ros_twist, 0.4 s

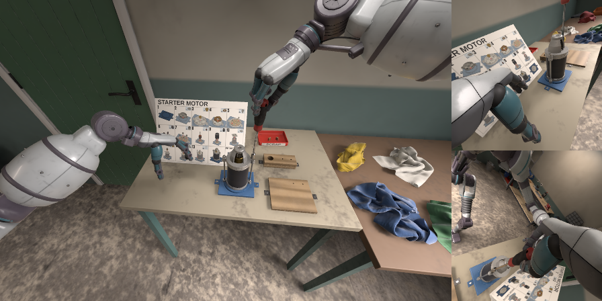R 645 -55 375, 12 21 -97, -57 82 11, 12, tips 20 36 153, 29 80 155, 9 56 78. L 618 244 125, -18 -25 -95, -81 58 0, 111, tips 21 8 153, 34 -123 155, 9 -124 154. Base. Camera 206 8 611, 72 7 -69, 9 -100 0

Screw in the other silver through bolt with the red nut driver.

right_twist: {linear: {x: -0.002, y: 0.000, z: -0.024}, angular: {x: 0.00, y: 0.00, z: 0.00}}
right_gripper: {position: 0.000}
right_thumb: {thumb_x: 0.000, thumb_y: 0.000, thumb_z: 0.000}
right_index: {index_x: 0.000, index_y: 0.000, index_z: 0.000}
right_middle: {middle_x: 0.000, middle_y: 0.000, middle_z: 0.000}
left_twist: {linear: {x: 0.000, y: 0.000, z: 0.000}, angular: {x: 0.00, y: 0.00, z: 0.00}}
left_gripper: {position: 0.111}
left_thumb: {thumb_x: 0.000, thumb_y: 0.000, thumb_z: 0.000}
left_index: {index_x: 0.000, index_y: 0.000, index_z: 0.000}
left_middle: {middle_x: 0.000, middle_y: 0.000, middle_z: 0.000}
cmd_vel: {linear: {x: 0.000, y: 0.000}, angular: {z: 0.000}}
